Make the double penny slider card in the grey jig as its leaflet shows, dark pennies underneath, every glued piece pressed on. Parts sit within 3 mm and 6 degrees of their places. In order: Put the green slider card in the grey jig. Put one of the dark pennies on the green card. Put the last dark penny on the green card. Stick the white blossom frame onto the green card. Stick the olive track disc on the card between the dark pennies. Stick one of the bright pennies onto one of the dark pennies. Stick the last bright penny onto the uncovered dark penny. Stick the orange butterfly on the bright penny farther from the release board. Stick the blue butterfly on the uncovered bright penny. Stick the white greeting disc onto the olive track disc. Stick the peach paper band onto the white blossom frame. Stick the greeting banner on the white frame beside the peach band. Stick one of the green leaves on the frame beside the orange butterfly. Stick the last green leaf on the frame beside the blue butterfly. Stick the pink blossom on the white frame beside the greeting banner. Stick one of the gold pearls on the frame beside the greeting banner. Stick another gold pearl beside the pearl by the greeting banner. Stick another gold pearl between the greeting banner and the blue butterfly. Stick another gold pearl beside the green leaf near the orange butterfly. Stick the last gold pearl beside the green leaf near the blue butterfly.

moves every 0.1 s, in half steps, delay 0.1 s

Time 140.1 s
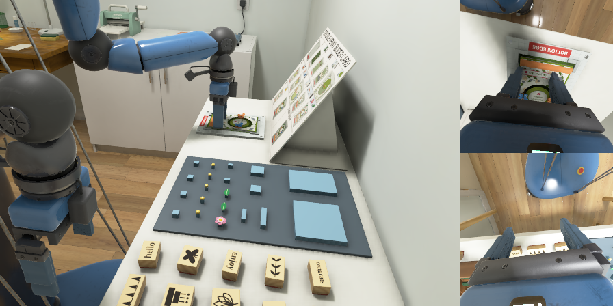C531 R448593326492600500506500600094e373539330 L498604465500600500513500599055e423547438

hold
hold
hold
L500498500
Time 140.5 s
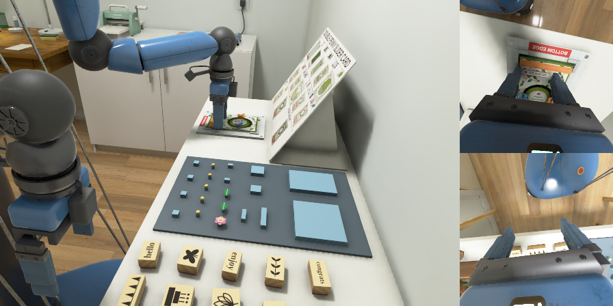C531 R448593326492600500506500600094e373539330 L498604465500600500513500599061e423547438

L500492500
L497490490
L497494472
L496498462
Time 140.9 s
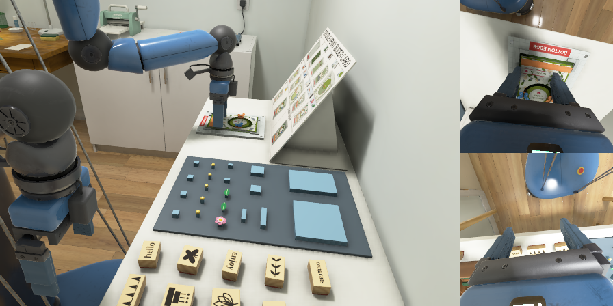C531 R448593326492600500506500600094e373539330 L497602464500600500513500599061e422547438

L496500462
L496504471
L498508488
L499508498
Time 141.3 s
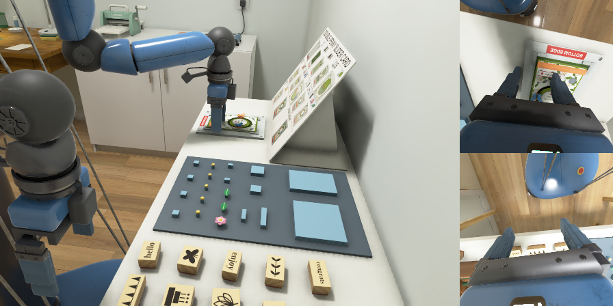C531 R447593326492600501506500600094e373539330 L497603456500600500513500599061e419547437

hold
hold
L500476496500504500461
L501450486499510498500
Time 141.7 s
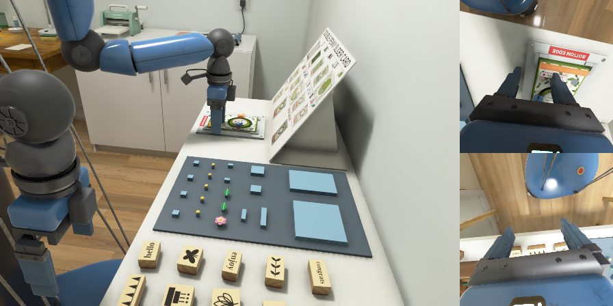C531 R448593326492600500506500600094e373539330 L496601456500600501514499599061e419547437

L503438467501520497500
L501440447501530497500
L503450437499534498500
L504464435499536498500
